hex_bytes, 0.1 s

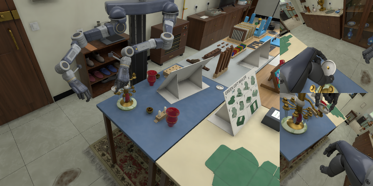R -363 766 903, 1 100 1, 85 -1 -52, 36, tips 15 21 124, 23 72 126, 6 72 125, -10 40 66, -22 39 59. L -153 692 917, -40 91 -8, -20 -1 98, 35, tips 15 -12 124, 15 -79 125, 6 -45 62, -10 -43 56, -22 -42 51. Base. Camera 917, 0 63 78, 100 0 0

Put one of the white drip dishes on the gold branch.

8008008008008008009F380080080080080080080080080080080080080080080080080080080080080094C80081E8017FE7E3801800800800800800800800800800800800800
